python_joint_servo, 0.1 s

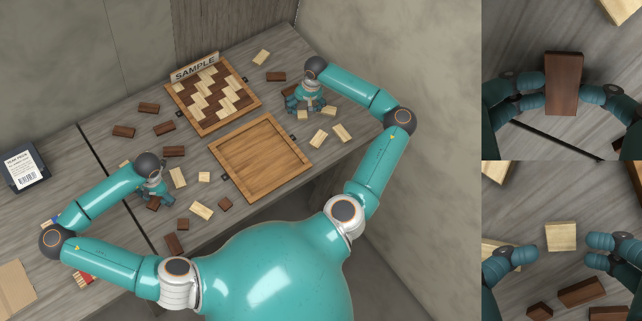R joints 112 86 -79 93 101 -87 -38, 547 -359 34, 0 0 -100, 33 94 0, 43, tips 0 -31 130, 12 30 131, -12 29 131. L joints 91 76 -50 128 -87 96 -63, 417 209 9, 0 0 -100, -72 -70 0, 31, tips 0 25 130, 12 -23 130, -12 -23 130. Torso joints 344. Base. Camera -216 254 1423, 42 -22 -88, -37 -93 5
right.servo_j([1.958, 1.499, -1.384, 1.617, 1.757, -1.512, -0.668])
right.gripper.move(0.043)
right.move_thumb(0.000, -0.031, 0.130)
right.move_index(0.012, 0.030, 0.131)
right.move_middle(-0.012, 0.029, 0.131)
left.servo_j([1.585, 1.333, -0.873, 2.234, -1.525, 1.679, -1.095])
left.gripper.move(0.031)
left.move_thumb(0.000, 0.025, 0.130)
left.move_index(0.012, -0.023, 0.130)
left.move_middle(-0.012, -0.023, 0.130)
torso.move(0.344)
base.move(0.000, 0.000, 0.000)

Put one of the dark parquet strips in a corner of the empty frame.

right.move_thumb(0.000, -0.031, 0.129)
right.move_middle(-0.012, 0.030, 0.131)
left.servo_j([1.584, 1.333, -0.874, 2.235, -1.526, 1.678, -1.094])
left.gripper.move(0.028)
left.move_thumb(0.000, 0.024, 0.129)
left.move_index(0.012, -0.021, 0.130)
left.move_middle(-0.012, -0.021, 0.130)
